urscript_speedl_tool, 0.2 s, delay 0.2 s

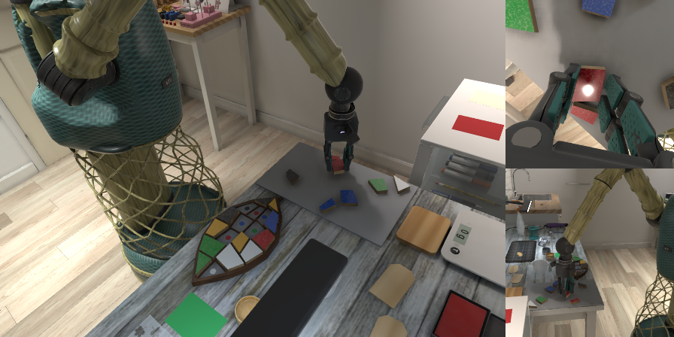R 179 614 716, 1 100 0, -100 1 9, 35. Camera 668, -6 65 75, 100 10 0

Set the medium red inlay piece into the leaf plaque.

speedl(in_tool([0.083, 0.112, -0.018, 0.00, 0.00, -0.90]), a=5)
rq_move(189)
